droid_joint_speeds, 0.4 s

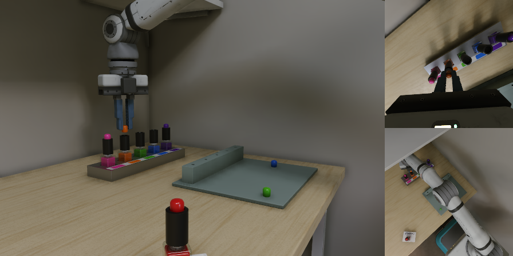R joints 2 64 50 0 67 26, 788 -25 116, -1 0 -100, -47 -88 0, 13. Torso joints 520. Camera 239 583 225, 50 -85 -14, -86 -51 1

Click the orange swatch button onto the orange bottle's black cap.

[0.00, 0.09, -0.02, 0.00, -0.06, 0.00, 1.00, 0.000]
